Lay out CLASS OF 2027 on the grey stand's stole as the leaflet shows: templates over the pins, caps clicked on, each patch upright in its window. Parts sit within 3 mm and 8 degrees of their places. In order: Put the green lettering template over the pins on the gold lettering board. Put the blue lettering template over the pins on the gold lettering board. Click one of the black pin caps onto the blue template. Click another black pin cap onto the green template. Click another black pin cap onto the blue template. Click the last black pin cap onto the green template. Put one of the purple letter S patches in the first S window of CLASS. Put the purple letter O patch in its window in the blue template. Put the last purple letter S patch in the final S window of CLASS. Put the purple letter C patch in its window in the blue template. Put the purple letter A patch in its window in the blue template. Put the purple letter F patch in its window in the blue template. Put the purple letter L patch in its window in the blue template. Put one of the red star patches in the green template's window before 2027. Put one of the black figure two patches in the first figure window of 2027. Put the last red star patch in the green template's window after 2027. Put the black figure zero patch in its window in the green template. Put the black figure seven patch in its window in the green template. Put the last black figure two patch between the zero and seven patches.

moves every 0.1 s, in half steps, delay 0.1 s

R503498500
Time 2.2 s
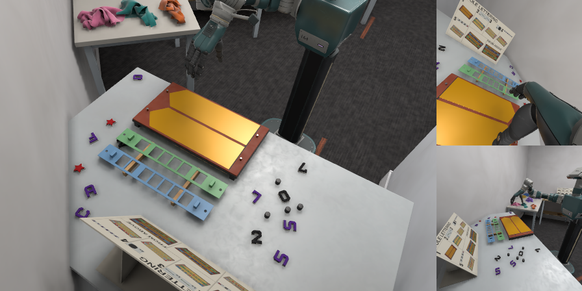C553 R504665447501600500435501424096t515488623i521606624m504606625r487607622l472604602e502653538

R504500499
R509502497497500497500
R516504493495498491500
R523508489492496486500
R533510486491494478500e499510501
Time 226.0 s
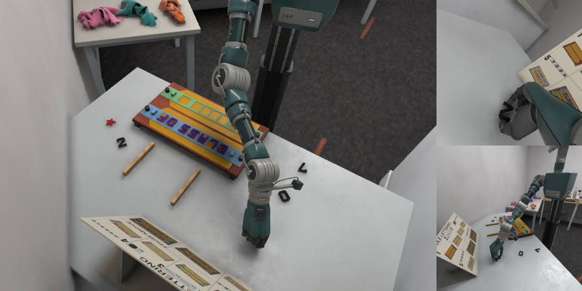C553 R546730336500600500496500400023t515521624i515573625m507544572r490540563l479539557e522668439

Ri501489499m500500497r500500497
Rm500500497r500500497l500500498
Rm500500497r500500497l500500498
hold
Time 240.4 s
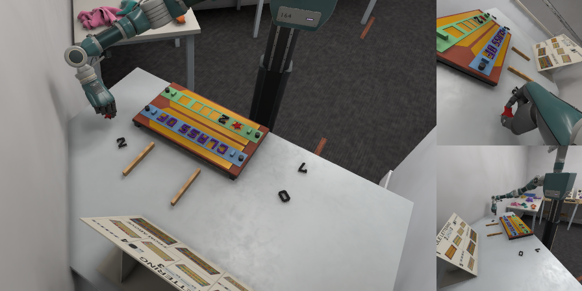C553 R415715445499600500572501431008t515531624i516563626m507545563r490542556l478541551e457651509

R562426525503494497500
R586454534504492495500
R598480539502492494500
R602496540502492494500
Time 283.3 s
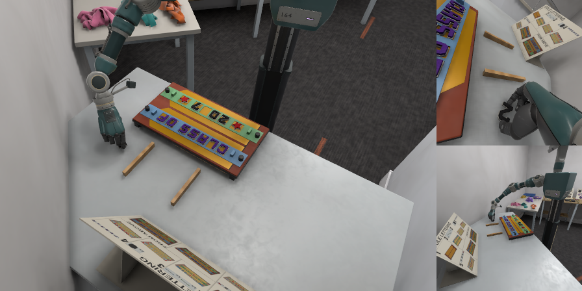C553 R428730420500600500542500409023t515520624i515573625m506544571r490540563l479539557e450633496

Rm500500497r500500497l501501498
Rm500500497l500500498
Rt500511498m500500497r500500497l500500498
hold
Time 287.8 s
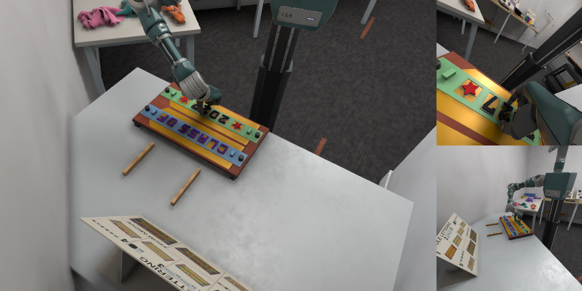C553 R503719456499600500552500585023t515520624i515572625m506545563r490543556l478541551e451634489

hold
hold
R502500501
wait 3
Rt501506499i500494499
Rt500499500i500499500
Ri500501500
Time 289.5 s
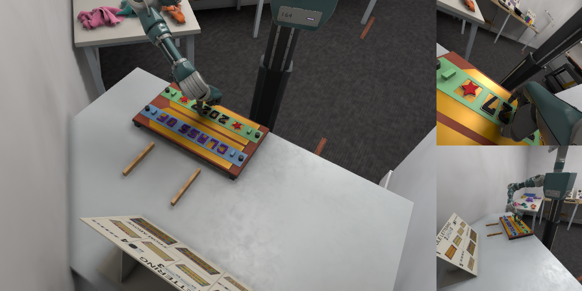C553 R503720456499600500552500585032t515515624i515578625m506544569r490541560l478540555e451634489

Rr500500502l500500503
Rm500500503r500500502l500500502
Rr500500503
Rm500500501r500500502
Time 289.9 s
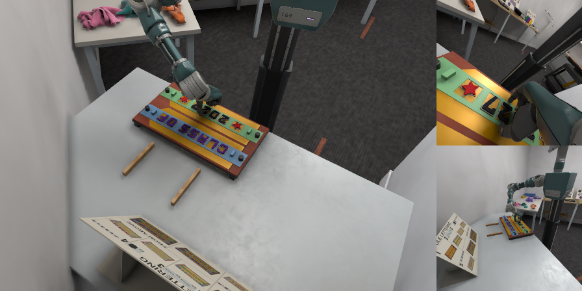C553 R503720456499600500552500585032t515514624i515579625m506544574r490541564l478540558e451634489

R503494503r500500502l501500501
R503484503
R502476501r500499501
R502470501
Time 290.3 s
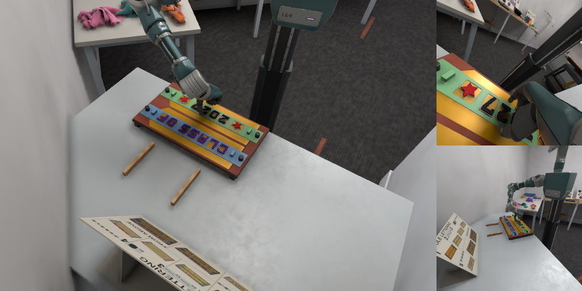C553 R503718457499600500552500585032t515514624i515579625m506544574r490541565l479540559e451633490

R500456497500506500500t500494500i500506500
R497438495501516498500t500490500i500510500
R485428487501530498500
R469428477500544500500
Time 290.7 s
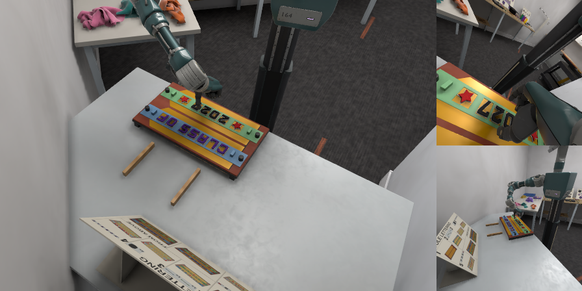C553 R501705455500600500562500579045t515506624i515588625m506544574r490540566l479540559e449627495

R456436466500554500500
R446448458500558500500
R443460453500552500500
R443468453500538500500
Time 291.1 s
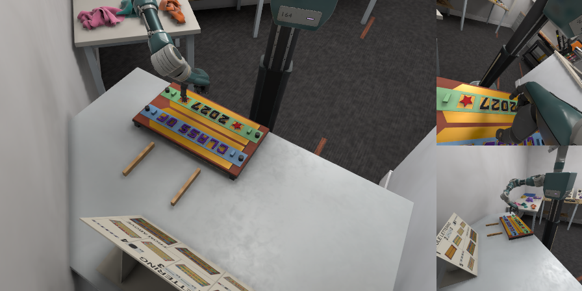C553 R490693446500600501587500548047t515504624i515589625m506544574r490540566l479540559e447620503

R452478461499522502500
R468492473
R485500487
R495502496500500500500
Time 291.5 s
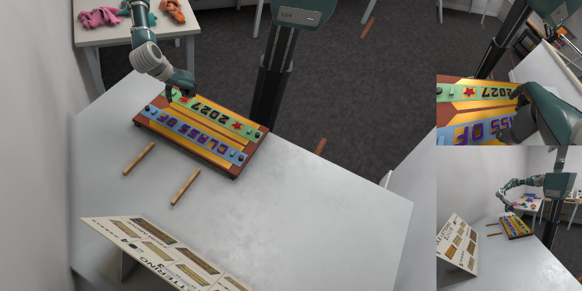C553 R482691440500600500592500540047t515504624i515589625m506544574r490540566l479540559e447619502

R502500501
hold
hold
hold
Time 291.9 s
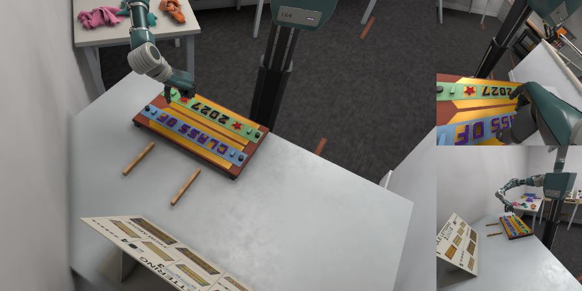C553 R481691440500600500592500539047t515504624i515589625m506544574r490540566l479540559e448620502

hold
hold
hold
hold
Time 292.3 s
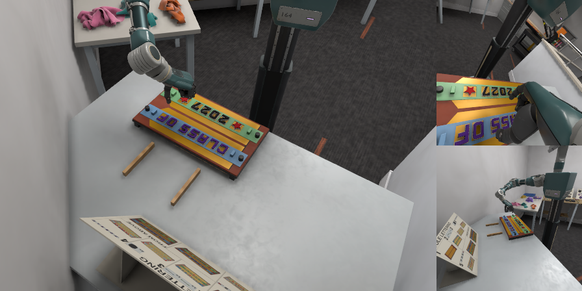C553 R481691440500600500592500540047t515504624i515589625m506544574r490540566l479540559e448620502

hold
hold
hold
hold
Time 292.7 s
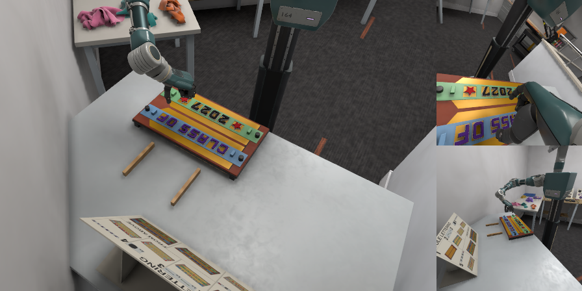C553 R481691440500600500592500540047t515504624i515589625m506544574r490540566l479540559e448620502

done
